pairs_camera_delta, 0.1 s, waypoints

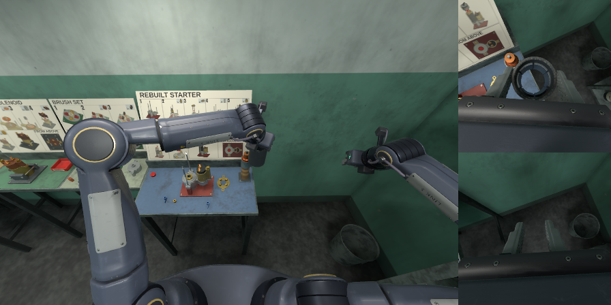R 472 42 650, 15 18 97, 97 18 -18, 33. L 113 -28 630, 28 23 93, 87 35 -35, 68. Base. Head 0 45. Camera 749, 0 -71 -71

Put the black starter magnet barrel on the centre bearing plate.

R: position x=-1 y=+0 z=-1 rotation rx=+0.0 ry=-0.6 rz=-0.7 | L: position x=-2 y=-1 z=-2 rotation rx=+0.1 ry=+0.1 rz=+0.0 grip=-10 | base forward=+0 left=+63 turn_left=+0.1 | head pan=+0.2 tilt=+0.0
